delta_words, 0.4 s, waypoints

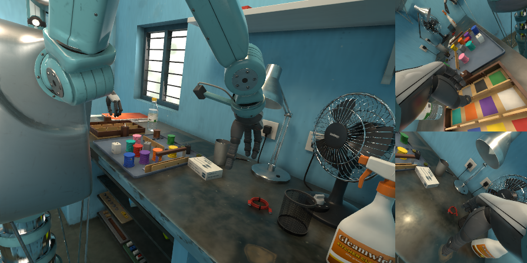R 127 171 452, 0 100 0, 60 0 80, 96, tips 15 -12 123, 21 106 124, 4 106 125. L -449 262 1143, 4 100 2, -87 2 50, 26, tips 15 -26 124, 21 -67 125, 4 -68 125. Base. Camera 376, 3 25 97, 99 -13 0

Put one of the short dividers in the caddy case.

R right 0 L right 90 up 2 near 50 tipnear 1 ccw 26 tipleft 1 open 1t500500500i500500500m500500500 B500500500
